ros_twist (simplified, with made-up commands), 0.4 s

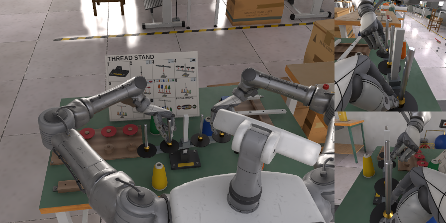R 575 -109 123, -52 11 -84, 20 98 0, 15, tips 15 28 134, 17 72 135, 7 47 79, -11 44 71. L 565 99 123, -59 -14 -79, -23 97 0, 0, tips 17 -44 135, 18 -53 135, 7 -47 75, -11 -44 66. Base. Camera -358 210 1028, 76 -9 -64, -12 -99 -1

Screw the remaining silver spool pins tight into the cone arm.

right_twist: {linear: {x: 0.002, y: 0.000, z: -0.002}, angular: {x: 0.00, y: -0.02, z: 0.68}}
right_gripper: {position: 0.013}
right_thumb: {thumb_x: -0.002, thumb_y: -0.010, thumb_z: 0.004}
right_index: {index_x: -0.002, index_y: 0.013, index_z: 0.003}
right_middle: {middle_x: 0.000, middle_y: 0.000, middle_z: 0.000}
right_ring: {ring_x: 0.000, ring_y: -0.001, ring_z: 0.004}
left_twist: {linear: {x: 0.000, y: 0.000, z: 0.000}, angular: {x: 0.00, y: 0.00, z: 0.00}}
left_gripper: {position: 0.000}
left_thumb: {thumb_x: -0.005, thumb_y: 0.044, thumb_z: 0.021}
left_index: {index_x: -0.008, index_y: -0.043, index_z: 0.023}
left_middle: {middle_x: 0.000, middle_y: 0.000, middle_z: -0.007}
left_ring: {ring_x: 0.000, ring_y: -0.002, ring_z: -0.007}
cmd_vel: {linear: {x: 0.000, y: 0.000}, angular: {z: 0.000}}
